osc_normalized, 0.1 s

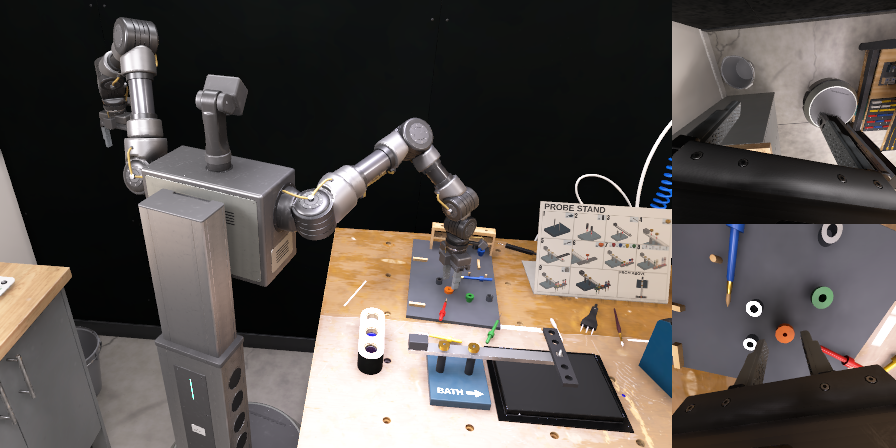R 416 -575 61, 1 0 -100, -73 -68 -1, 44. L 309 576 344, 0 0 -100, 0 -100 0, 110. Base. Camera -1000 -755 1083, 79 32 -51, 39 -92 2

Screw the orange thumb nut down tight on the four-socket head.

[-0.004, 0.001, -0.055, -0.010, 0.018, 0.001, 0.20, 0.000, 0.000, 0.000, 0.000, 0.000, 0.000, -1.00, 0.000, 0.000, 0.000]
